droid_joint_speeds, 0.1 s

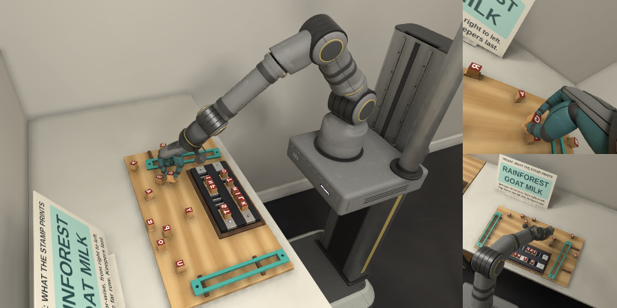R joints -11 32 -18 105 140 -14 -112, 565 -79 77, 3 -1 -100, 84 -53 3, 5, tips 13 26 104, 13 52 105, 5 37 54. Torso joints 581. Base. Camera 732 646 754, -34 -70 -63, -92 40 5

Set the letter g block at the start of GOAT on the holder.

[-0.78, -0.60, -1.28, 1.29, -0.46, 1.54, -0.53, 1.00, 0.000, 0.000, 0.000, 0.000, 0.000, 0.000, 0.000, 0.000, 0.000, 0.000, 0.000, 0.000, 0.00]
